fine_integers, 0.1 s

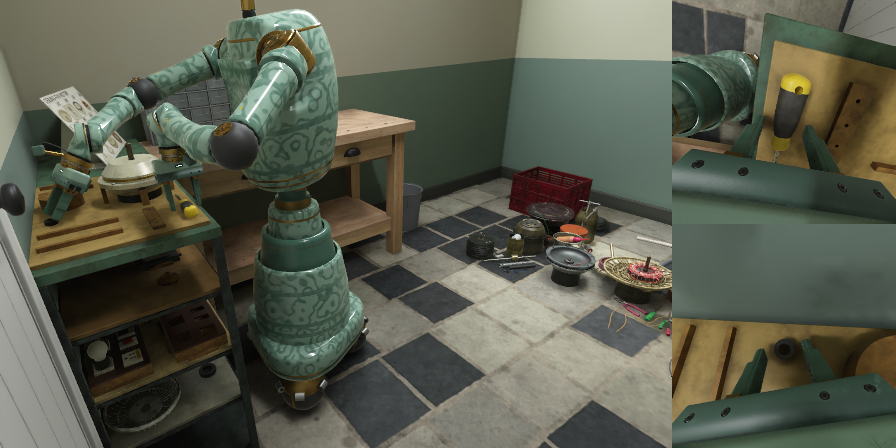R 662 30 859, 59 21 -78, 35 -94 1, 49. L 360 149 854, 0 0 -100, 100 5 0, 54. Base. Camera 487 1223 1237, -42 -80 -42, -87 49 -5
66198,3032,85941,-28183,-5075,-9917,4915,36017,14910,85440,-21666,-22666,-13,5446,0,0,0

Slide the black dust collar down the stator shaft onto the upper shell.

66819,3172,85227,-28171,-5080,-9959,4715,36001,14895,87751,-21679,-22680,15,5446,-2,0,0
